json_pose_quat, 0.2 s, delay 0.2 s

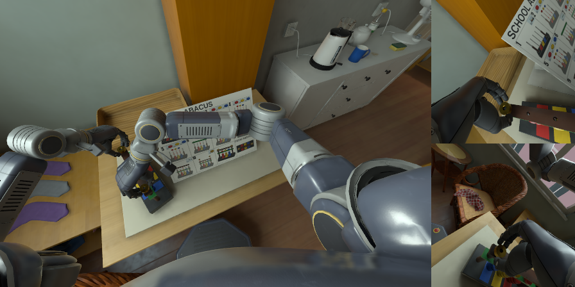R 295 180 191, 0 0 -100, -49 87 0, 26, tips 15 26 124, 24 67 126, 6 66 125, -10 40 66, -21 39 60. L 459 269 191, -1 0 -100, -91 42 0, 27, tips 15 -26 124, 23 -68 125, 6 -67 125, -10 -40 66, -21 -39 60. Base. Head -11 57. Camera 102 -12 690, 53 -11 -84, -20 -98 0
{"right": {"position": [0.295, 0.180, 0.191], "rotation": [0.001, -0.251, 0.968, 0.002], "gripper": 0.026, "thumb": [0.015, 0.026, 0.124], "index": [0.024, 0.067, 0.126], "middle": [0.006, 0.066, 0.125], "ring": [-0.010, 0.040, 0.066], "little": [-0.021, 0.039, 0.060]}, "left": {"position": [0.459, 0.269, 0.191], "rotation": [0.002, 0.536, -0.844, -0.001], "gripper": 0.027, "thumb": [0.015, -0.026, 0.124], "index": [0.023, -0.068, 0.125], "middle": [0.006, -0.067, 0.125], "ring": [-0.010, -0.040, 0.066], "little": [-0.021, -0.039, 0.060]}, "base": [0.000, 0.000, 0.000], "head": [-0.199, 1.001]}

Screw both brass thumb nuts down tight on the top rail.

{"right": {"position": [0.295, 0.179, 0.190], "rotation": [0.004, -0.041, 0.999, -0.001], "gripper": 0.007, "thumb": [0.016, 0.035, 0.123], "index": [0.023, 0.061, 0.124], "middle": [0.006, 0.060, 0.123], "ring": [-0.010, 0.040, 0.065], "little": [-0.021, 0.039, 0.059]}, "left": {"position": [0.459, 0.270, 0.189], "rotation": [0.003, 0.347, -0.938, -0.001], "gripper": 0.022, "thumb": [0.015, -0.025, 0.124], "index": [0.023, -0.064, 0.125], "middle": [0.006, -0.064, 0.125], "little": [-0.021, -0.039, 0.059]}, "base": [0.000, 0.000, -0.001], "head": [-0.202, 1.001]}
